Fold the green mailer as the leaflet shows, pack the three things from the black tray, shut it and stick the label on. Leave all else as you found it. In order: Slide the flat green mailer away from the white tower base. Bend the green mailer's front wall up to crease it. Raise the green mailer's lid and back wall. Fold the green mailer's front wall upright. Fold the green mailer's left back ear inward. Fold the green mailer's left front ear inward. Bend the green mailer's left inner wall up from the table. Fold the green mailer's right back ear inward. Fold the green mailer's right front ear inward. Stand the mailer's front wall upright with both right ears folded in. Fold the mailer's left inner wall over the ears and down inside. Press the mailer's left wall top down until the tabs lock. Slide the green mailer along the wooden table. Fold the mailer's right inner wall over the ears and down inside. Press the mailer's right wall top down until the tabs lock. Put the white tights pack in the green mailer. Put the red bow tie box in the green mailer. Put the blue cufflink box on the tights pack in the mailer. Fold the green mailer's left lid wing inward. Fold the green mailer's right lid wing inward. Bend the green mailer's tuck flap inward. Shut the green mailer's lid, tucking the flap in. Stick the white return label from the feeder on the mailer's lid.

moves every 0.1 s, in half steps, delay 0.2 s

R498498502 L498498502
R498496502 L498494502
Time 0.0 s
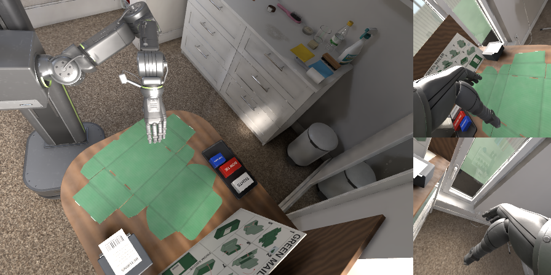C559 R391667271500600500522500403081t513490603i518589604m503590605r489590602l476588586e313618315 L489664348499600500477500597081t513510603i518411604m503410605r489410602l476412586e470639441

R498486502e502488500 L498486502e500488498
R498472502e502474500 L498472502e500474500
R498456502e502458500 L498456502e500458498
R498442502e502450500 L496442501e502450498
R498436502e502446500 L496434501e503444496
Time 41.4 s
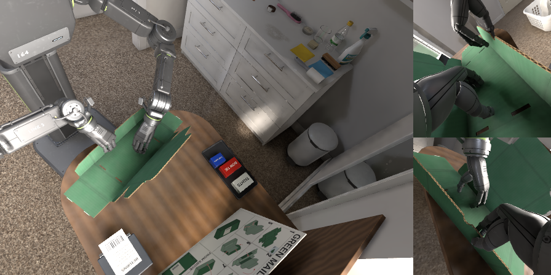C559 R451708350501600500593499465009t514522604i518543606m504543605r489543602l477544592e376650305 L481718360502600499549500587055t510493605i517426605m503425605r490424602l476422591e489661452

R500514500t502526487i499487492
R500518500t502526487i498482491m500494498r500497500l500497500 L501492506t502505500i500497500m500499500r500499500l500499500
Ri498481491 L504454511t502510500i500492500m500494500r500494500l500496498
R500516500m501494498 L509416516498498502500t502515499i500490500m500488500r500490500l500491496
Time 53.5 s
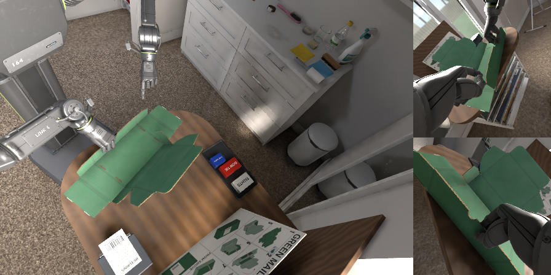C559 R452709350501600500593499464000t514531602i517541605m503539603r489538602l477540592e387650296 L478696414502599490489511599000t527434579i524407602m505466554r492469549l482469546e462632510

hold
L496530489500500502500
L494560479
L495582471
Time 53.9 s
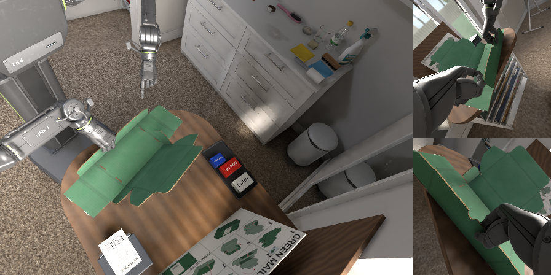C559 R452709350501600500593499464000t514531602i517541605m503539603r489538602l477540592e387650296 L478697414501599490489510599000t527434579i524407602m505466554r492469549l482469546e462632510

L502582468
L522558467
L541532465
L550512456
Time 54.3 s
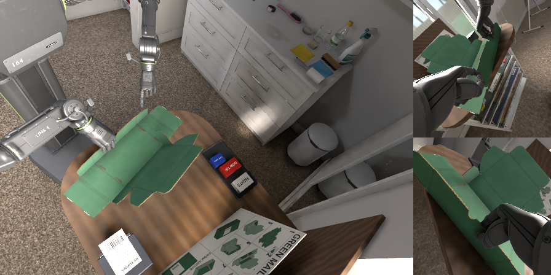C559 R452709350501600500593499465000t514531602i517541605m503539603r489538602l477540592e387650296 L478710409500599490489510599000t527434579i524407602m505466554r492469549l482469546e466642505

L550502446500502500500i500499499
L540500436e536534447
L527498430500504498500i499499499e534536443
L509498426e530536442
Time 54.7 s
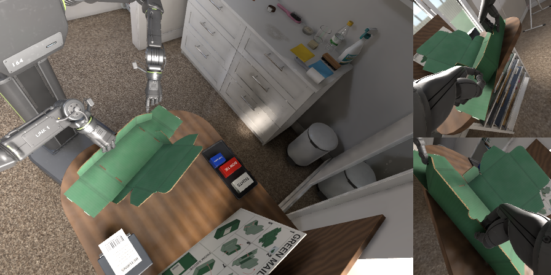C559 R452709350501600500593499464000t514531602i517541605m503539603r489538602l477540592e387650296 L485711401500599490490510599000t527434579i525408602m505466554r492469549l482469546e470648498

L493498426
L478498429498506500500i499498499
L467498433498512500500
L467498445498524500500i500496499
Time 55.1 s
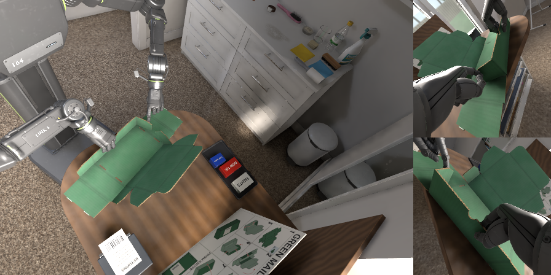C559 R452709350501600500593499464000t514531602i517541605m503539603r489538602l477540592e387650296 L486711390500599490492510599000t527434579i524410602m505466554r492469549l482469546e475654489

L471500458500536500500
L479500470500546500500i501497499
L484500477500550500500
L487500481500552500500i501499500
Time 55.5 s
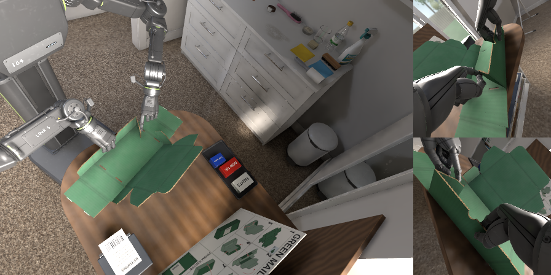C559 R452709350501600500593499464000t514531602i517541605m503539603r489538602l477540592e387650296 L481711382499599490509510599000t527434579i523407602m505466554r492469549l482469546e478657482

L487498483500552500500
L488498486500552500500i502500500
L488498488500552500500
L488500490500552500500
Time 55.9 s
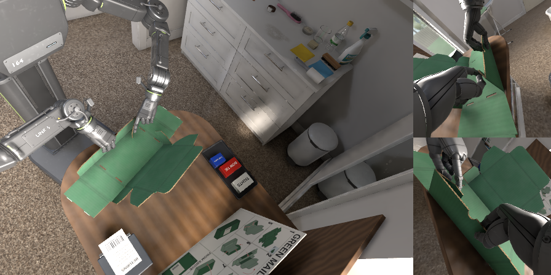C559 R452709350501600500593499464000t514531602i517541605m503539603r489538602l477540592e387650296 L479711379496599491536510593000t527434579i524406602m505466554r492469549l482469546e480657476

L490500490500550500500i501501500
L491500492500536500500
hold
hold
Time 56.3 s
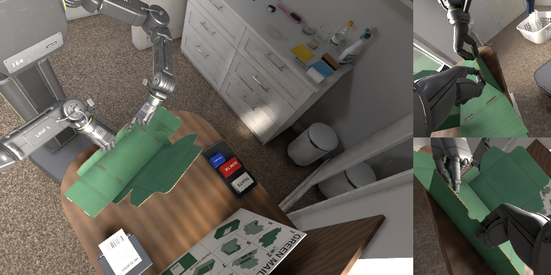C559 R452709350501600500593499465000t514531602i517541605m503539603r489538602l477540592e387650296 L477711378493599492558510581000t527434579i524408602m505466554r492469549l482469546e481659471

L498500502500502500500
L501500504500486500500i503499500
L503500507500472500500
L506500509500458500500i503499500
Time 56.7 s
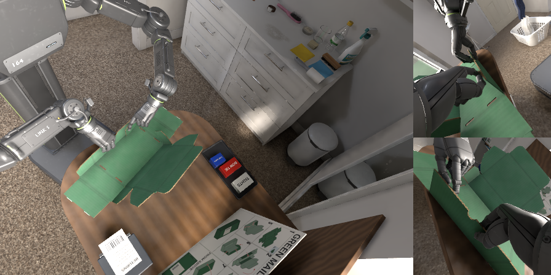C559 R451709350501600500594499465000t514531602i517541605m503539603r489538602l477540592e387650296 L477711378493599492561511579000t527434579i523408602m505466554r492469549l482469546e481659469

L508502512500452498500i502499500
L510500512500450498500e493484539
L510500512500450500500i501499499e493484537
L510500514500450500500i501498499e494482535
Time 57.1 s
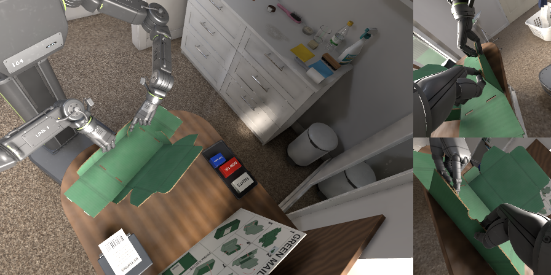C559 R451709350501600500593499465000t514531602i517541605m503539603r489538602l477540592e387650296 L478711379496599491540510591000t527434579i526407602m505466554r492469549l482469546e480658475

L510498514498450500500i500498499e490490535
L511498518498452500500i499500500
L515498521498452500500i499500500
L519498528498458502500i500501500
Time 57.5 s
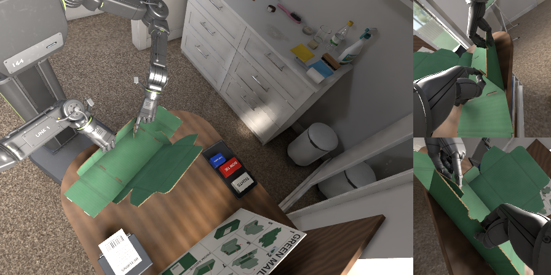C559 R452709350501600500593499465000t514531602i517541605m503539603r489538602l477540592e387650296 L480711382498600490514510599000t527434579i525405601m505466554r492469549l482469546e479656481

L525498533500468500500i499502500
L529492542500480500500
L529480544500490500500
L525452541498500502500
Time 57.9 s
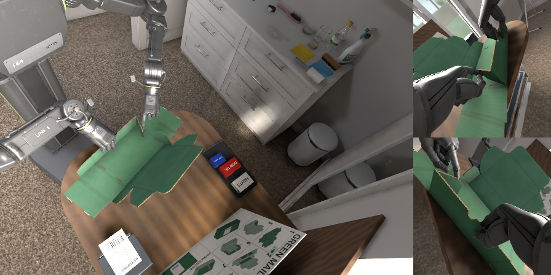C559 R452709350501600500593499465000t514531602i517541605m503539603r489538602l477540592e387650296 L484711386500599489494511599000t527434579i524408602m505466554r492469549l482469546e476654486

L520426534496510501500
L521428532489522502500
L521446532485534503500
L523472530481540507500
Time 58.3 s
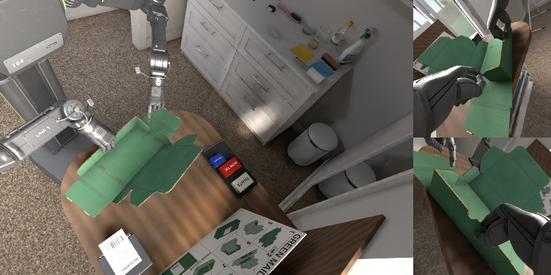C559 R452709350501600500593499465000t514531602i517541605m503539603r489538602l477540592e387650296 L488702393499599487497513599000t527434579i524408601m505466554r492469549l482469546e475648492

L525488531479544506500
L523498528477544506500
L523502528477544506500
L521504528477544506500
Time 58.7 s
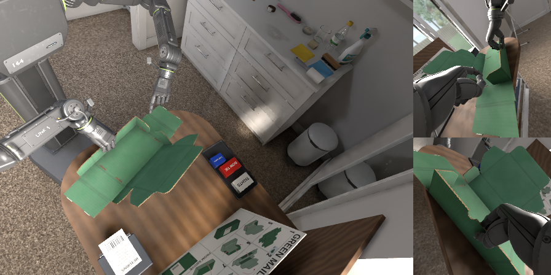C559 R452709350501600500593499465000t514531602i517541605m503539603r489538602l477540592e387650296 L492698397492597478519523595000t527434579i524408601m505466554r492469549l482469546e473646495

L521504528477546506500
L521506528477546504500
L522506526477542504500
L515504519483530503500
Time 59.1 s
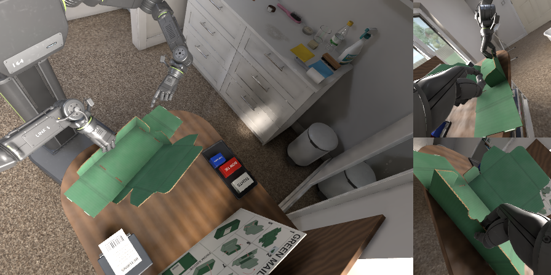C559 R452709350501600500593499465000t514531602i517541605m503539603r489538602l477540592e387650296 L495699402482593469540536584000t527434579i524408601m505466554r492469549l482469546e474651492

hold
hold
hold
hold
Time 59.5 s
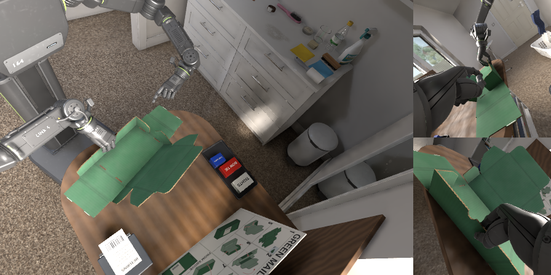C559 R452709350501600500593499465000t514531602i517541605m503539603r489538602l477540592e387650296 L497699404476590465550543575000t527434579i524408601m505466554r492469549l482469546e475653489

hold
Lt500502502i500500501m500500501
Lt499514514i498501501m500502510r500502504l500500501
Lt495536525i496502502m499492534r500501524l502504510
Lt491558524i495503502m499465548r498477548l500495534
Lt488560511i496502502m498445539r497446547l496466544
Lt489544500i497502501m499453518r498446528l494441528
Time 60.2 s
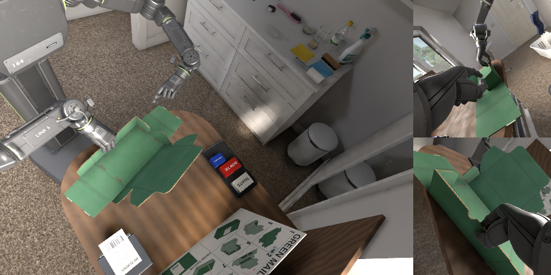C559 R452709350501600500593499465000t514531602i517541605m503539603r489538602l477540592e387650296 L497699404476591465550542575006t525456599i521409603m505466577r492472564l483472552e475653489

Lm501474502r500465506l496452508
Lt497510497m500490499r500485498l498476495
Lm500496499r500492498l499491495
L503510505495502503500t500493501i500505501m500506500r500503499l500507503e503502494
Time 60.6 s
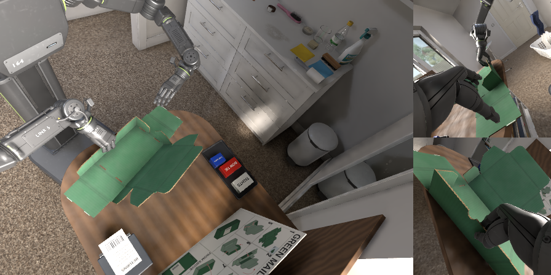C559 R452709350501600500593499465000t514531602i517541605m503539603r489538602l477540592e387650296 L497699404476591465550542575081t513508604i518411604m503413606r490417603l477419589e475653489

L508524514484502509500t500486501i500511501m500512500r500511500l500505503
L515540521475500516500t500485501i500513501m500512500r500512500l500510504
L518548525470500521500t500488500i500511500m500512500r500512500l500508502
L516542523473500518500t500495500i500511500m500512500r500511500l500505501
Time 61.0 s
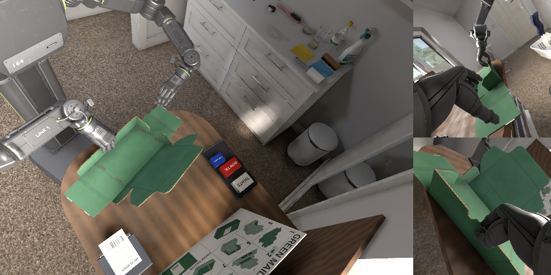C559 R452709350501600500593499465000t514531602i517541605m503539603r489538602l477540592e387650296 L497701405473588461549547573068t513500605i517420606m503420605r490420602l477421590e474655488

L509528516482500511500t500494500i500505500m500505500r500505500l500502499
R498508500 L503514507t500495500i500504500m500505500r500504500
R498498500502500502500e506484499 Lt500497500i500501500m500501500l500502499
R502488498503500507500e511470496 Lt501486498i500507499m500505499
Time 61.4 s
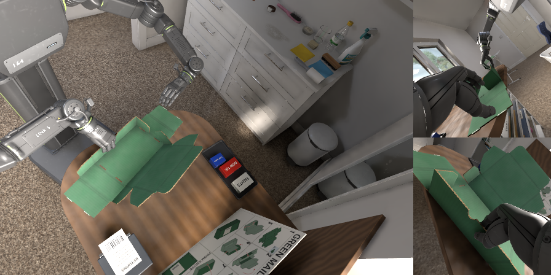C559 R452709350501600500593499465000t514531602i517541605m503539603r489538602l477540592e387650296 L500707408466579450544561566048t513491605i517431606m503431605r490431602l477430593e474661486

R507480495506500511500e515460497 L498498500500500500500t500497500i500502500m500501500
R509472494509500516500e515450495 L498498500t501487498i500508499m500505499
R510468492511500518500e513448494 Lt499506500i500498500m500499500
R512470492513500519500e515444497
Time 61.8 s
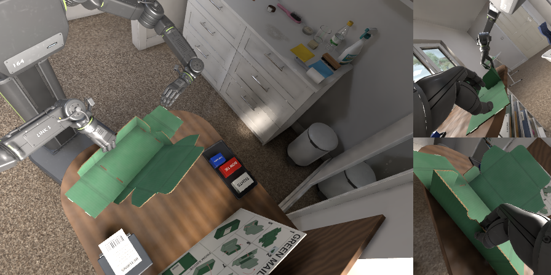C559 R452707349497600502593503465000t514531603i517542605m503540604r489538602l477540592e389645296 L500708408465579449544562565036t513483604i517435605m503434605r490433602l477431592e473661486

R512470490515500521500e513448498 Lt499508501
R512476490511500516500e510460500 L496508497
R507482493508500512500e504476499 L495524495
Re504488501 L488534488
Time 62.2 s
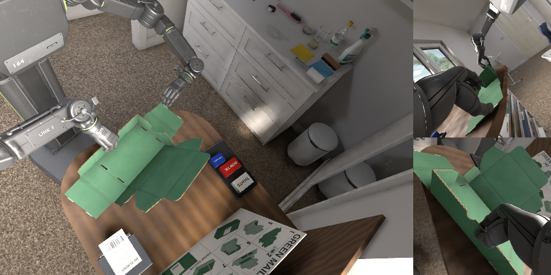C559 R454702348487599509592515465000t514531603i517542605m503540604r489538602l477540592e391637295 L500707408465579449544562565041t512487604i517434605m503433605r490433602l477431592e473661485

L482532476
R494506501499500496500 L475522467
R489516506492500488500 L471510458
R482526509489500482500 L474504463
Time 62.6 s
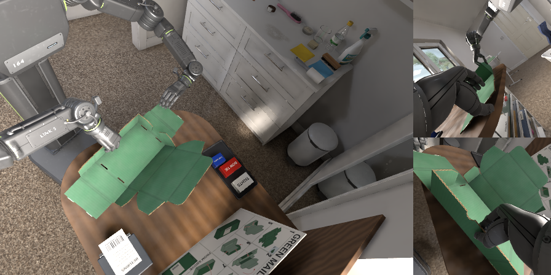C559 R455700348484598511592519466000t514531603i517542605m503540604r489538602l477540592e391635295 L499712407465579449544562565042t512488605i517433605m503433605r490433602l477431592e473663484

R480530511485500479500
R482532511486500477500
R484532509487500479500
R488530508491500484500 L495484495
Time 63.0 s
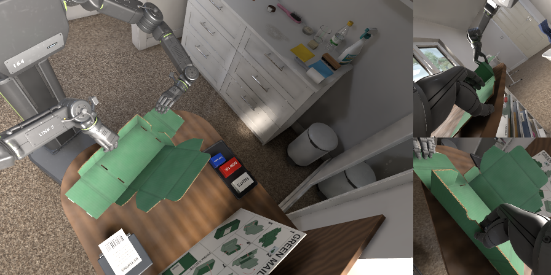C559 R453704349491599506593510465000t514531603i517542605m503540604r489538602l477540592e391638295 L495713401465579449544562565042t512488605i517433605m503433605r490433602l477431592e473665482

R491528505 L492458490t501499500
R495522503 L487432483e507468517
R496516501 L481420478
L479418470502500498500
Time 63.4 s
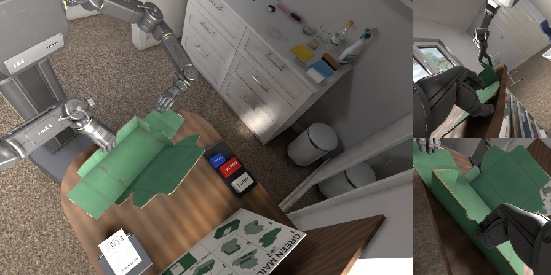C559 R452708350501600500593499464000t514531603i517542605m503539603r489538602l477540592e390644296 L494710400465579449544562565043t513489605i517433605m503433605r490433602l477431592e473663484

L476422461505500497500
L470426452507500495500
L465432445509500495500t500498500
L460440440509500494500
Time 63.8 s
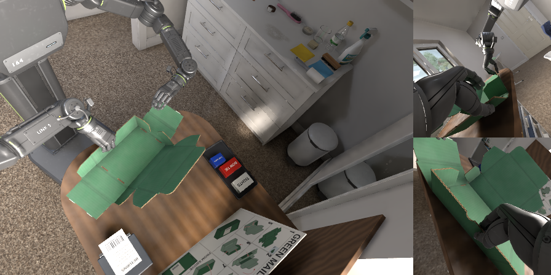C559 R451709350502600500593498464000t514531603i517541604m503539603r489538602l477540592e390644296 L491698395466580450545560566043t513489605i517433605m503433605r490433602l477431592e475658486

L457448435509500494500
L453458431509500494500e521486473
L452466427509500494500t500497499
L460476438507500495500
